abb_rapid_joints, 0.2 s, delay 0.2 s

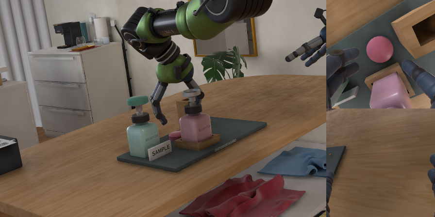R joints 35 5 77 72 -102 21, 546 -294 132, 72 42 -55, 35 -91 -24, 126, tips 0 -75 146, 12 74 147, -12 74 147. L joints -4 22 64 37 -96 65, 589 123 73, 11 -1 -99, -44 -90 -4, 58, tips 0 38 145, 12 -37 147, -12 -37 147. Torso joints 815. Base. Camera -446 903 407, 79 -56 -23, -60 -79 -14
T_ROB_R: MoveAbsJ [35.3,4.6,76.9,72.0,-102.4,20.9], vmax, fine, tool0;
T_ROB_R: g_MoveTo 126.1;
T_ROB_R: Set_thumb [0.0,-74.8,145.6];
T_ROB_R: Set_index [11.5,73.6,146.7];
T_ROB_R: Set_middle [-11.5,73.6,146.7];
T_ROB_L: MoveAbsJ [-3.6,21.8,63.9,36.6,-95.5,65.4], vmax, fine, tool0;
T_ROB_L: g_MoveTo 57.9;
T_ROB_L: Set_thumb [0.0,38.0,145.0];
T_ROB_L: Set_index [11.5,-36.8,146.5];
T_ROB_L: Set_middle [-11.5,-37.2,147.0];
Set_torso [815.0];
Set_base [0.0,0.0,0.0];

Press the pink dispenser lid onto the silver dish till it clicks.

T_ROB_R: MoveAbsJ [35.4,4.5,77.1,72.1,-102.5,20.9], vmax, fine, tool0;
T_ROB_L: MoveAbsJ [-3.7,29.6,49.1,36.2,-95.9,64.3], vmax, fine, tool0;
T_ROB_L: g_MoveTo 58.2;
T_ROB_L: Set_thumb [0.0,38.3,145.0];
T_ROB_L: Set_index [11.5,-36.7,146.6];
T_ROB_L: Set_middle [-11.5,-36.9,147.0];
Set_base [0.1,0.1,0.0];
